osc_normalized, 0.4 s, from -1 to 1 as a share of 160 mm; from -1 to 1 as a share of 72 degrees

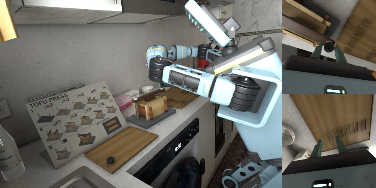R 574 -312 148, 1 0 -100, -95 31 -1, 42. L 502 -72 184, 0 -1 -100, -5 -100 1, 40. Base. Camera 70 908 459, 49 -82 -29, -87 -48 -11

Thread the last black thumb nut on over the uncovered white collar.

[0.000, 0.000, 0.000, 0.000, 0.000, 0.000, 0.23, 0.001, 0.021, 0.116, 0.000, 0.000, 0.000, 0.27, 0.000, 0.000, 0.000]
